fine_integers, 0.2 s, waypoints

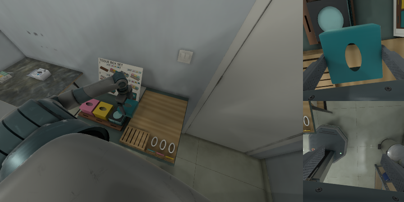R 351 -329 551, 0 0 -100, 0 -100 0, 128. L 420 419 142, 0 0 -100, 98 19 0, 114. Base. Camera 117 38 838, 50 30 -81, 52 -86 0
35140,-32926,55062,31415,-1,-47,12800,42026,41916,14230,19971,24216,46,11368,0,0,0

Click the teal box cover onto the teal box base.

35133,-32909,55087,31403,0,-41,12800,37375,46601,14139,20011,24260,20,9969,0,5,-5
